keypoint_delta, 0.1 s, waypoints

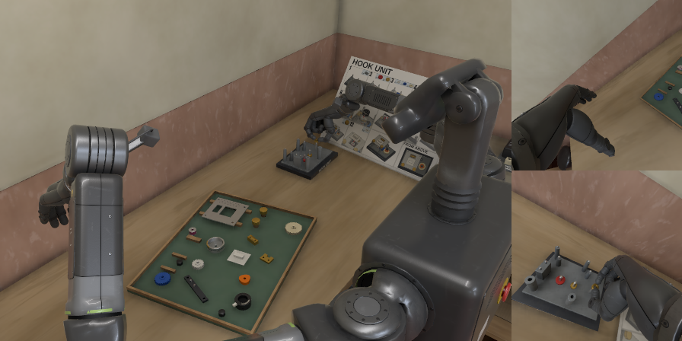R 189 789 1369, -16 97 -16, -77 -2 63, 2, tips 18 33 107, 19 58 108, 7 44 67, -10 42 60, -21 41 54. L -284 520 618, 0 100 0, 78 0 -63, 96, tips 15 12 123, 21 -106 124, 4 -106 125, -13 -107 122, -28 -104 102. Base. Camera 845, -1 55 84, 100 1 0

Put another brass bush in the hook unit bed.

R499504499499500505505500499t500502499i501497498m500500500r500500500l500500500 L500500500500500499500500499 B500500500
